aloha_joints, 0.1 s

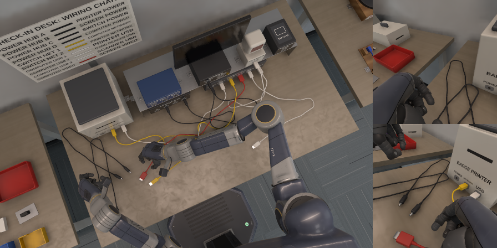R joints 11 78 -114 86 55 -23 73, 424 147 809, -27 38 -88, 81 58 0, 17, tips 15 24 124, 16 70 125, 6 44 74, -10 41 66, -21 39 60. L joints 4 6 22 121 2 -81 37, 457 332 873, 38 -29 -88, -61 -79 0, 13, tips 17 -27 107, 17 -67 108, 7 -43 74, -10 -40 66, -22 -39 59. Torso joints 538. Base. Camera 302 36 1996, 17 -8 -98, -42 -91 0
[0.064, 0.097, 0.380, 2.105, 0.037, -1.406, 0.639, 0.14, 0.017, -0.027, 0.107, 0.017, -0.067, 0.108, 0.007, -0.043, 0.074, -0.010, -0.040, 0.066, -0.022, -0.039, 0.059, 0.194, 1.362, -1.986, 1.508, 0.952, -0.405, 1.267, 0.18, 0.015, 0.024, 0.124, 0.016, 0.070, 0.125, 0.006, 0.044, 0.074, -0.010, 0.041, 0.066, -0.021, 0.039, 0.060, 0.538, 0.000, 0.000, 0.000]

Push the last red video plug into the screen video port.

[0.064, 0.097, 0.380, 2.105, 0.037, -1.406, 0.639, 0.14, 0.017, -0.027, 0.107, 0.017, -0.068, 0.108, 0.007, -0.043, 0.075, -0.010, -0.040, 0.066, -0.022, -0.039, 0.060, 0.187, 1.350, -1.977, 1.507, 0.934, -0.416, 1.277, 0.19, 0.015, 0.024, 0.124, 0.015, 0.069, 0.125, 0.006, 0.044, 0.074, -0.010, 0.041, 0.066, -0.021, 0.039, 0.059, 0.538, 0.000, 0.000, 0.000]
